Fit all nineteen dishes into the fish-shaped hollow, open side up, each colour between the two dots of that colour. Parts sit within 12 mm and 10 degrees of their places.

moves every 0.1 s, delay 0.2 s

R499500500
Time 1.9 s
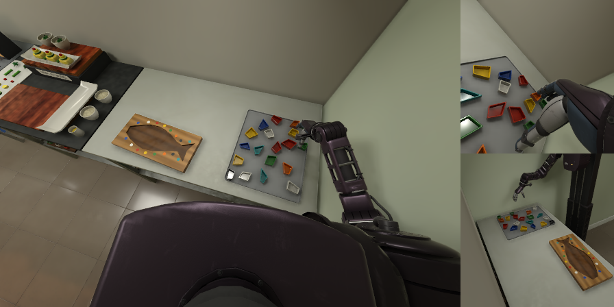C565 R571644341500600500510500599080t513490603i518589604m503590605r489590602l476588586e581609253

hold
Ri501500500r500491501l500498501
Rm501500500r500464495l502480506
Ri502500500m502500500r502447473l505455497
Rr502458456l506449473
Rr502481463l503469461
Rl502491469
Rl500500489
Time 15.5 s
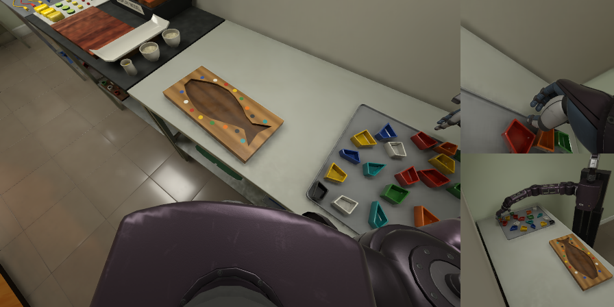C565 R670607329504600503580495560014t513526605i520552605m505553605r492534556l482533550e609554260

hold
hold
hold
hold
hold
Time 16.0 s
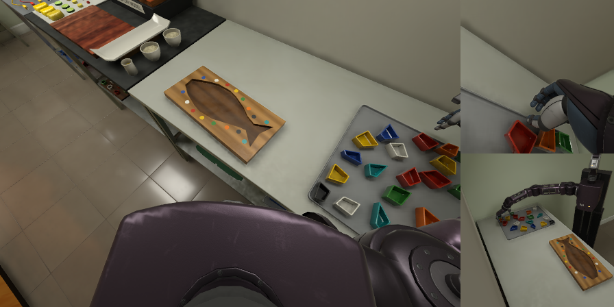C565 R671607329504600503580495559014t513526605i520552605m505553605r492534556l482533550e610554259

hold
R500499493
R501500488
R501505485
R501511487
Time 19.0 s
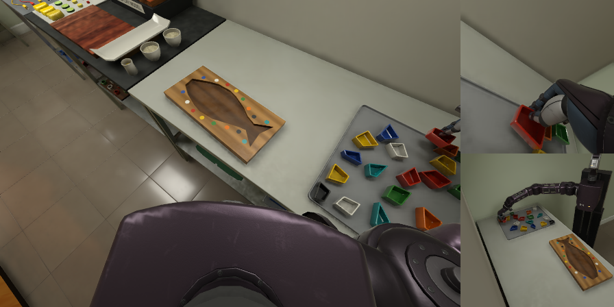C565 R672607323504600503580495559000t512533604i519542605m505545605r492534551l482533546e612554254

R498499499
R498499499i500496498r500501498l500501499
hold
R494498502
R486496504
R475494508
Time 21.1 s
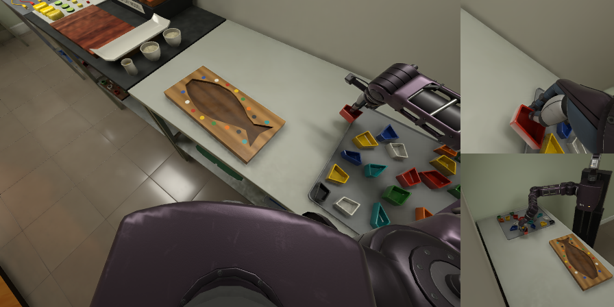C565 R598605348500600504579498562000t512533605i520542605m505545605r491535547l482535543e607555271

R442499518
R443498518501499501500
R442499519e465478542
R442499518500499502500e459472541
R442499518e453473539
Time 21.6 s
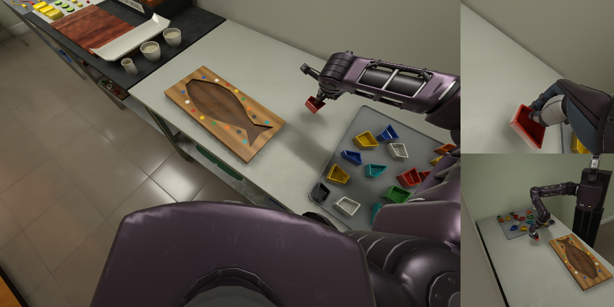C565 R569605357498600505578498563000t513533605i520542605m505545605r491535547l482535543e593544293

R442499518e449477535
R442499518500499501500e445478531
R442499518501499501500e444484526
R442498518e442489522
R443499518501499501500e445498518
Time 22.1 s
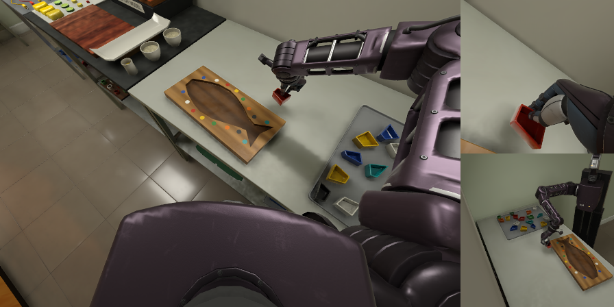C565 R540606367496600505577500564000t513533605i520542605m505545605r491535547l482535543e567532310

R442499518e448506514
R442500518500499502500e449515512
R443500517e451522509
R446501516501499501500t504517493i498496497r500501500e456531506
R454503514e461534502
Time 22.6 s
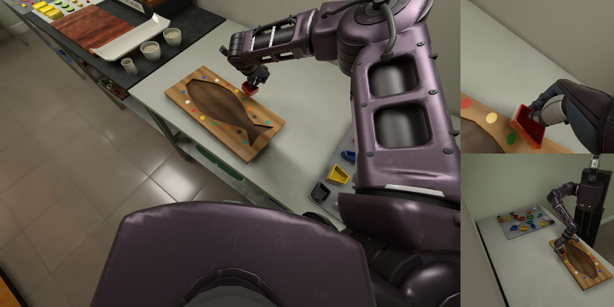C565 R511605377494600505576501564000t513533605i520542605m505545605r491535547l482535543e540536317

R463505511501500501500e464531500
R472507508t503515494i498492496
R481508506
R489506503e486514497
R495503501e495509498
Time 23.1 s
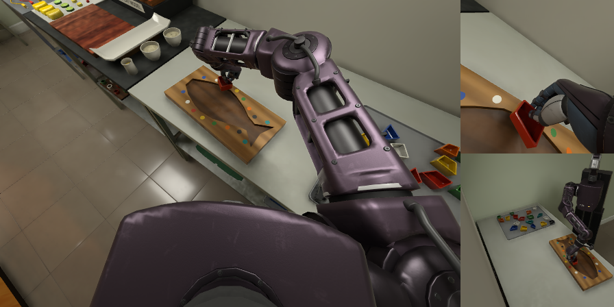C565 R492608383493600505576502565000t514535604i519545605m505545605r491536547l482535543e522549317

Re500503499
hold
hold
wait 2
R501499499
R501500498
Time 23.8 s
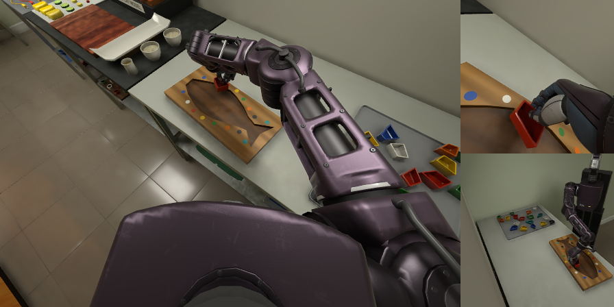C565 R490609384493600506576501565000t514535604i519545605m505545605r491536547l482535543e521552316

Rt502514495
hold
hold
R499498499500494497500
R499497499500488493500
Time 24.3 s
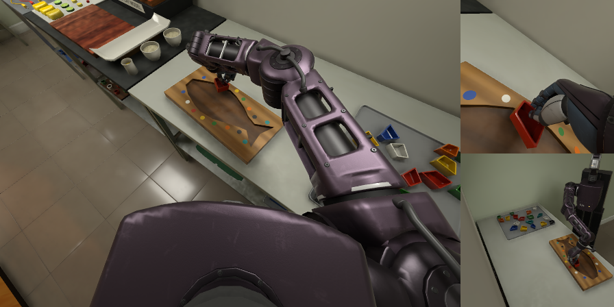C565 R490610383493600506576501565000t513534604i519545605m505545605r491536547l482535543e522551316

R499497500501484491500e507500501
R499498500501485492500
R498503499500491495500e503507500
R499508499
R499511499
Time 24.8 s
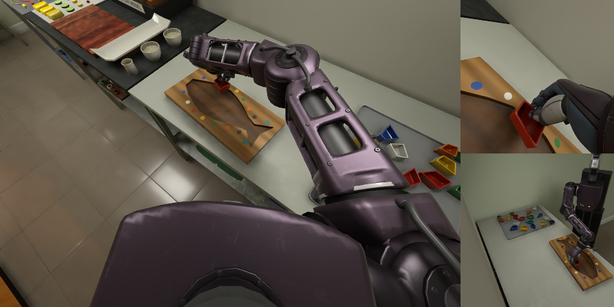C565 R490609384504600506560493580000t513534604i519545605m505545605r491536547l482535543e524552317

R499510499
R499510499t501514494i499492497
R500508500e500510498
R501505501e501510498
R501504501e501508498
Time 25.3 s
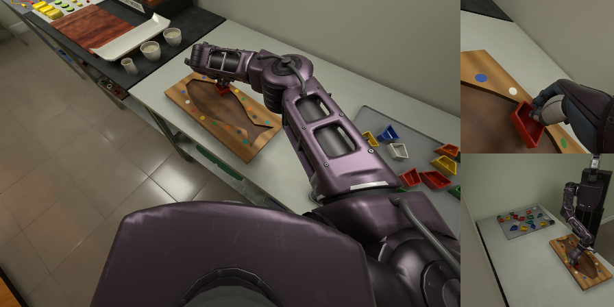C565 R490614384504600506560493580000t513535604i520545605m505545605r491536547l482535543e523556316

hold
R499501499
hold
hold
R500501499500499500500t501507498i499496499m500497499
Rt499500500i500499500m500499500
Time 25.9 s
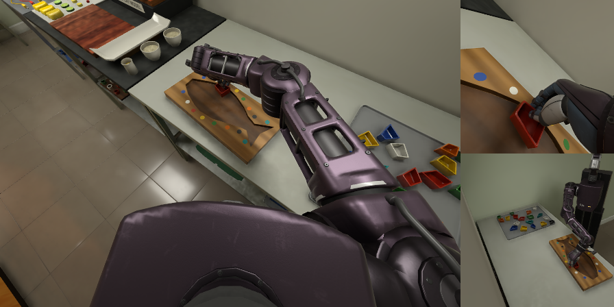C565 R490615384504600506560493580000t513534604i520545605m505545605r491536547l482535543e523558316

Rt500498500i500502500m500502500
Rt500497500i500505500m500504500
Rt500494500i501508500m500507500r500500501l500500501
Rt500494500i500509500m500508500r500500503l501498502
Rt500496500i500508500m500507500r500498505l500498504
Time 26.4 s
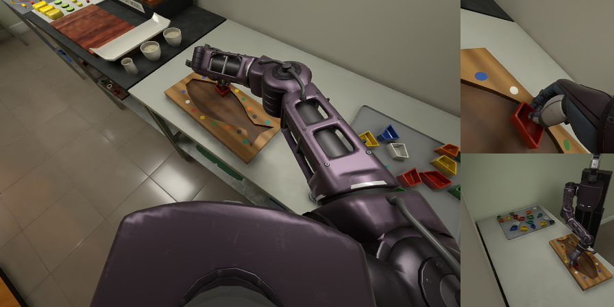C565 R490615384504600506559493580006t513530605i520548605m506549605r491536547l482535543e523558316

Ri499506500r500499503l500499503
R499495499m499503501r500498503
R499487499r500499503l501500501
R500479499i500498501m500498501l501500501e503484503
R500472499i500497500m500496500l500500501e503477503
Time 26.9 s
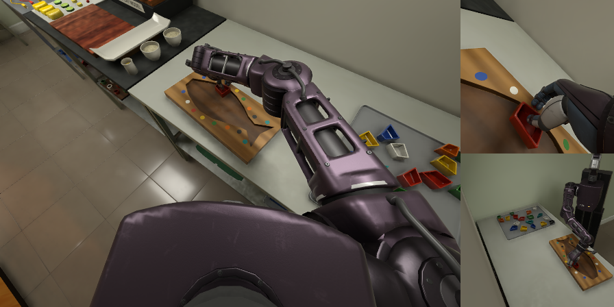C565 R490614384504600506559493580018t513526605i519556605m505557605r491534553l482533547e524557316

R500475499i500497500r500500502l500500501e502478502
Rr500500501l500500501e499486501
Rl501500501
R500499499l500500501
Rl500500501
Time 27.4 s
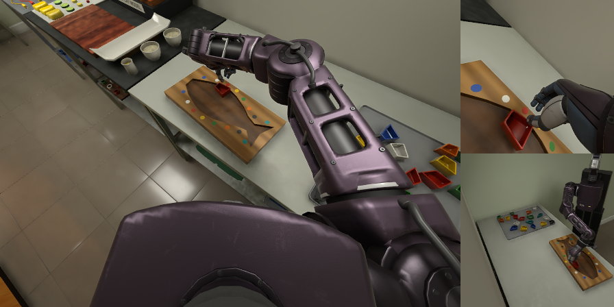C565 R490606384504600506559493580014t513526605i519553605m505553605r491534555l482533549e524549317

hold
R499499499 B500500499
B500501492
B501504479
B502506464
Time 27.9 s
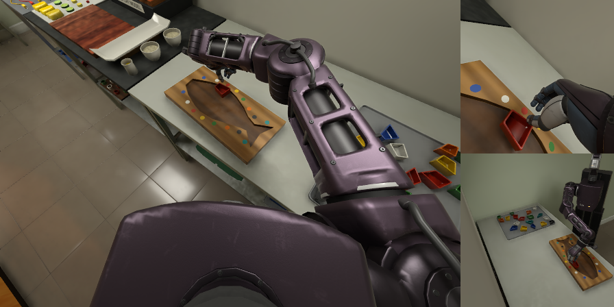C565 R490605384504600506559493580014t513526605i519553605m505553605r491534555l482533550e524549317

B503508451
B504510440
B505511432
B505512427
B505512427
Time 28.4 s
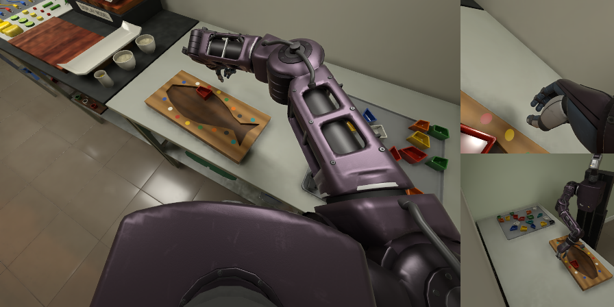C565 R490605384504600506559493580014t513526605i519553605m505553605r491534555l482533550e524549317

B504512429
B504510436
B503509445
B503507457
B502505470
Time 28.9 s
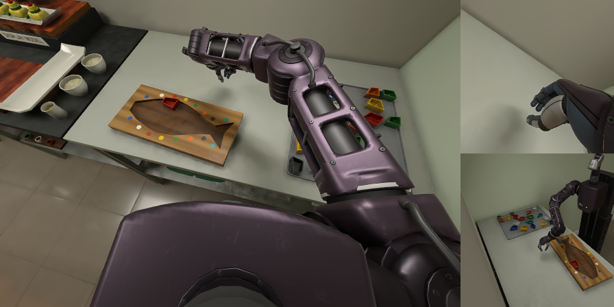C565 R490605384504600506559493580014t513526605i519553605m505553605r491534555l482533550e525549317

B501502485
hold
hold
hold
hold
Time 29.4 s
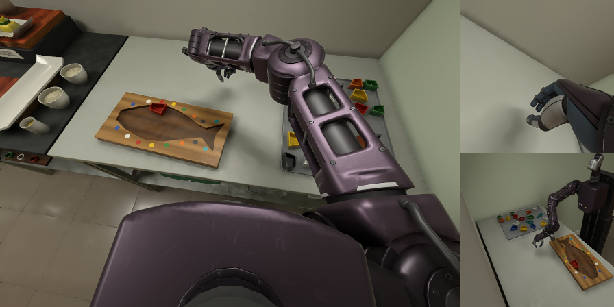C565 R490605384504600506559493580014t513526605i519553605m505553605r491534555l482533550e524549317

R508500499
R518499499500500499500
R531499498500499498500
R539499498499499497500
R546499497499499497500
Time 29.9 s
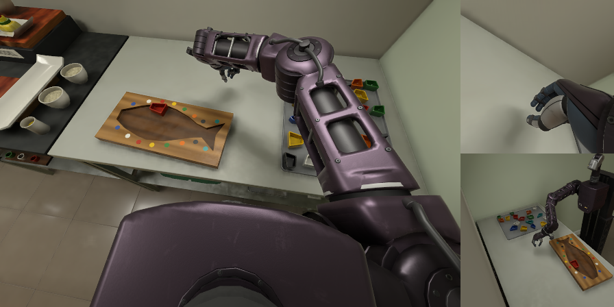C565 R497605384505600506559492580014t513526605i519553605m505553605r491534555l482533550e532548318

R552499496499499496500
R556499494499499496500
R556500492499499496500
R555500492499499496500
R554500491499499496500
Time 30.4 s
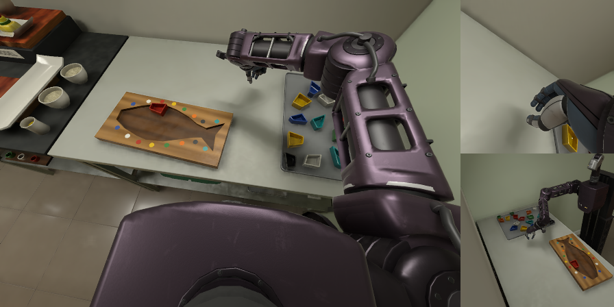C565 R523605382511599505557490582014t513526605i519553605m505553605r491534555l482533550e554546316

R554499490499499496500
R554499488499499496500e528463484
R554499487499499497500e525463484
R555497486499500496500e532480479
R554500484499499496500
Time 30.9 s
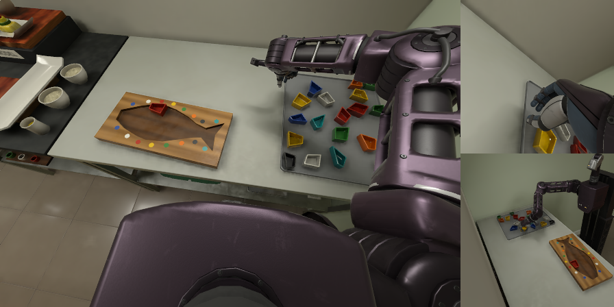C565 R551605377517598504554487583014t513526605i519553605m505553605r491534555l482533550e572536308

R555500484499499496500
R553499483499499496500
R551499482499499496500
R551499480500499496500
R552499479500499496500e532509465
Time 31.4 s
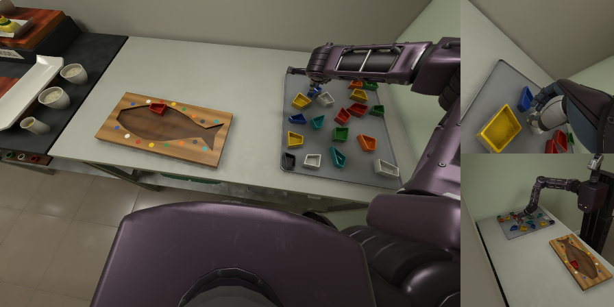C565 R579605369523597502552486584014t513526605i519553605m505553605r491534555l482533550e590537295

R551500478499499496500e529512465
R550501478499499496500e527516463
R546503478499499496500e522511465
R543506479500499496500
R535510482500499497500
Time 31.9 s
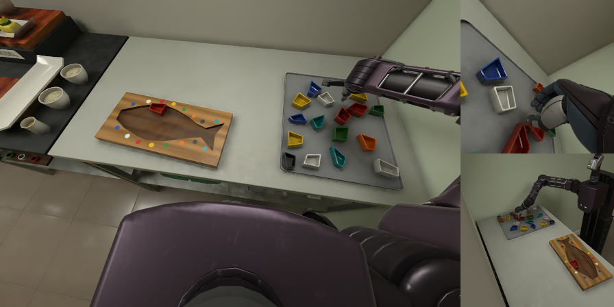C565 R605606358529596502549483586014t513526605i519553605m505553605r491534555l482533550e603542278

R526513486500500498500
R516513491500500498500
R508511495
R502507497
hold
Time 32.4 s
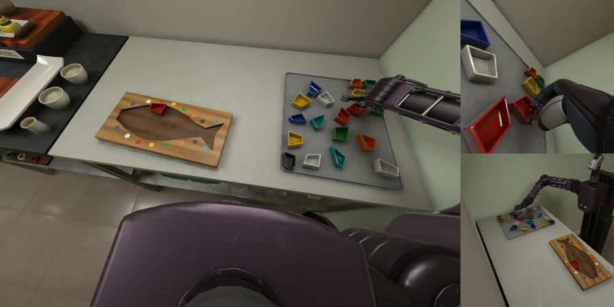C565 R617612352533594502548482586014t513526605i519553605m505553605r491534555l482533550e607545271

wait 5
R498499500
hold
R499499500
hold
hold
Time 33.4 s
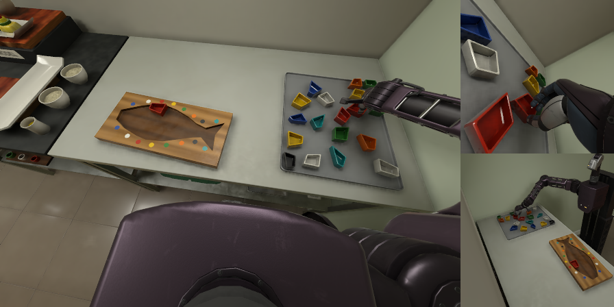C565 R618613352533594502548481586014t513526605i519553605m505553605r491534555l482533550e607546271

R499505500
R500511500
R500514500
R499513500t500505500i500495500m500495500
R499509500
R499505500t500505500i500495500m500495500
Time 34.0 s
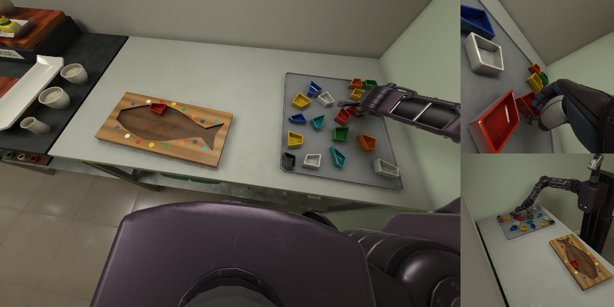C565 R618618352533594502548482586012t513527605i519552605m505552605r491534555l482533550e606548273

Rt500505500i500495500m500495500
R499500499t500505500i500495500m501495500
Rt500505500i500495500m500495500
R499498499t500505498i500498499m500498498
R499495499t501510496i499496498m499496497r500500498l501500499
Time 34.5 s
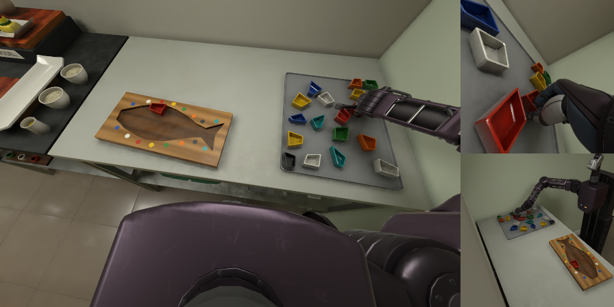C565 R618619352533594502548481586000t513532605i520546606m506545606r491534555l482533550e606549273

R499490499t502516493i498494497m499494496l501500498
R499481500m500493496r500500497
R499476500i499492497m500492496l501500498
R499477500r500500498l501500498
R499482499r500500498
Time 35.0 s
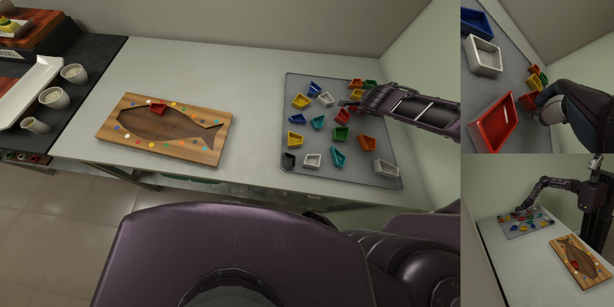C565 R618613352533594502548481586000t513534604i520546606m506545605r492533552l482533547e607547271

R499490499r500500498l500500498
hold
Rr500500498l500500498
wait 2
R491494499499497500500
R482490499500495500500r500501499l500501499
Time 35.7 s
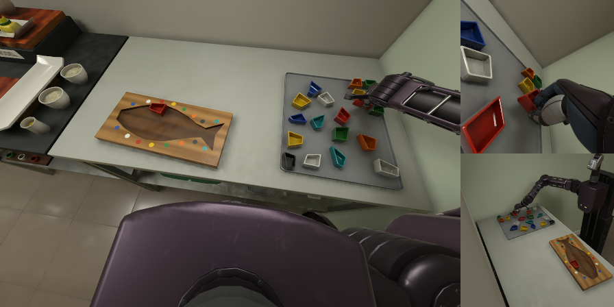C565 R618609352533594502548481586000t513534604i521545605m506545605r492533549l482533544e608545270

R469488498500492499500
R460491497500489500500e500495499
R449494496500486500500e499496502
R443497495500485500500r500501499l500501500e498498505
R439498495500484500500e495498511
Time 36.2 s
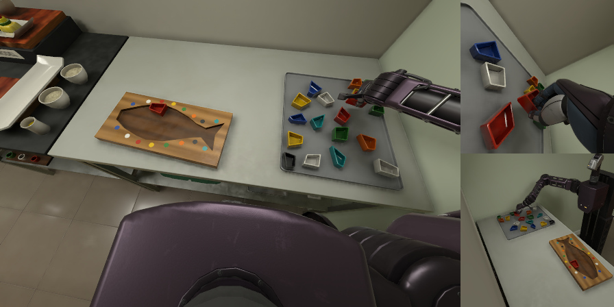C565 R607605352533594505538482591000t513534604i521545605m506545605r492534548l482534543e608544269

R440499496500484500500e493498515
R440499496500484501500e491498518
R439500496500484501500e490498520
R439500496500484501500t502515494r499501499
R440500496500484500500
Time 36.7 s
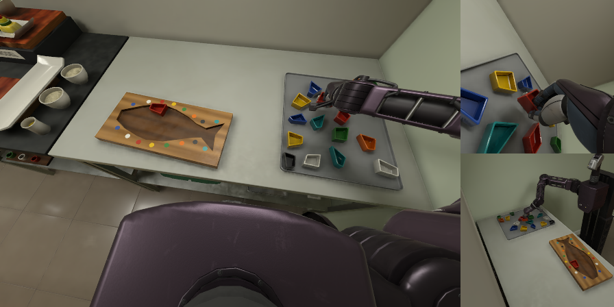C565 R578605350530594514512481597000t513534604i521545605m506545605r492535547l482535543e605543275

R440499496500484500500
R440500495500484500500e480499528
R440500496500484501500e477498529
R439499496500484501500e473498530
R439499496500484500500e471498530
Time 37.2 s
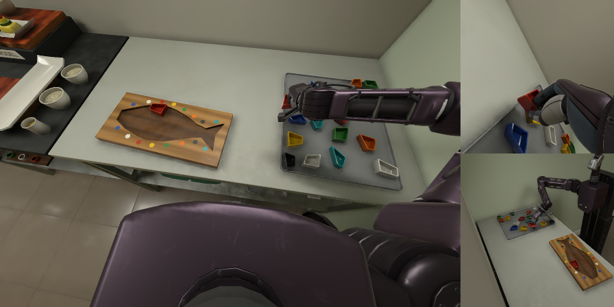C565 R544604348525594523482481597000t513534604i521545605m506545605r491536547l482535543e595542291

R440499495500484500500e470500528
R441500496500484500500e466501527
R441500496500484501500e464501525
R439500496500484501500e462500524
R440499495500484500500
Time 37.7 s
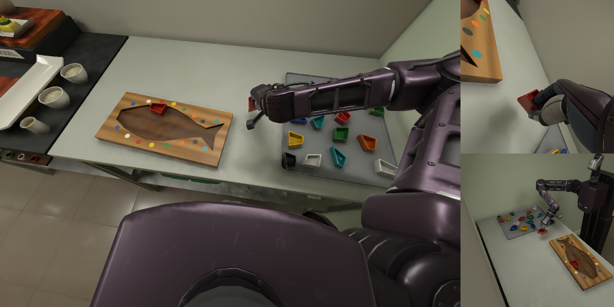C565 R514604347517594528456482588000t513534604i521545605m506545605r491536547l482535543e578542306

R440499496500484500500
R440499496500484501500t503515494i497492496e461503516
R440499496500483501500e458499514
R439499495500483500500
R439500495500484500500
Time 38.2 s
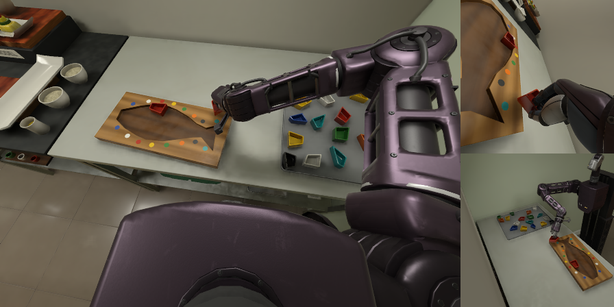C565 R484604345508595531434482573000t514534604i520545605m506545605r491536547l482535543e558542315

R440501496500484501500e457502506
R441499497500484501500e457502504
R441499496501484501500e460512501
R444500496501485501500
R449504496500486501500
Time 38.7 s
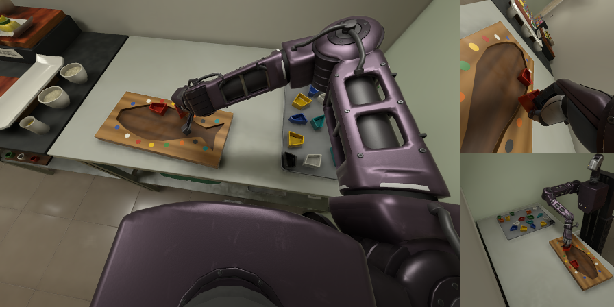C565 R457604343500595532417482553000t514534604i520545605m506545605r491536547l482535543e539543318

R456503498500488500500
R465506498500490500500
R476507499501493501500
R486507499501495501500e499553496
R494505500e506551497
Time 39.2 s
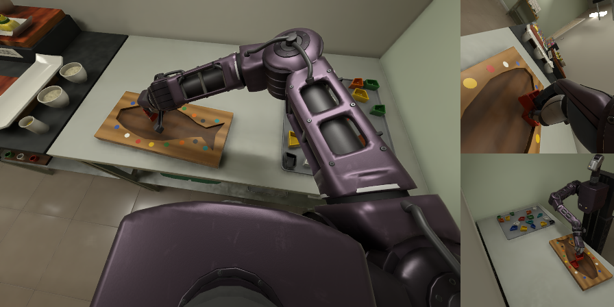C565 R432605342493595531407482533000t514534604i520545605m506545605r491536547l482535543e521546317

hold
R500500500
hold
hold
Rt501515494i499492497
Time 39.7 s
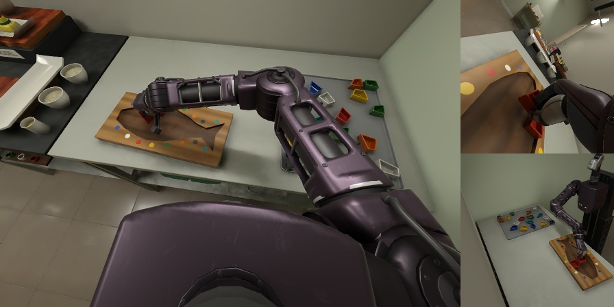C565 R428608342491594531406481529000t514534604i520545605m506545605r491536547l482535543e520560315

hold
R501500499
hold
hold
R500500499
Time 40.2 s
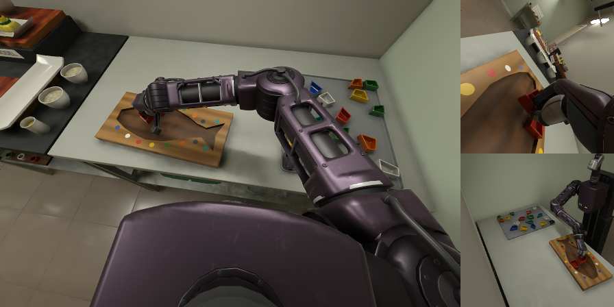C565 R428608342491594531406481529000t513534604i521545605m506545605r491536547l482535543e520560315

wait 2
R499506498499500499500e498509498
R499513498499500498500e496517496
R499515498500500498500e496519495
R499513499e499517495
R499510500e499514496
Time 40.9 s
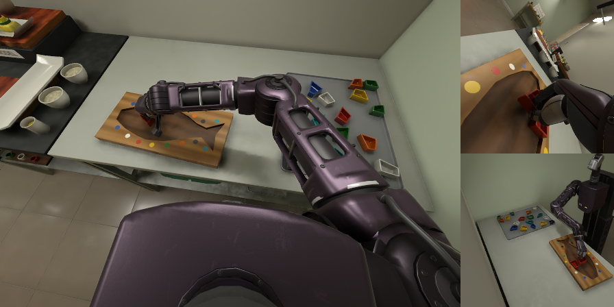C565 R428613341493595531406483529000t513534604i521545605m506545605r491536547l482535543e520565314

R500508501e499512497
R500506502e500510497
R500504501e500509497
R500502500e500508497
Re501508497
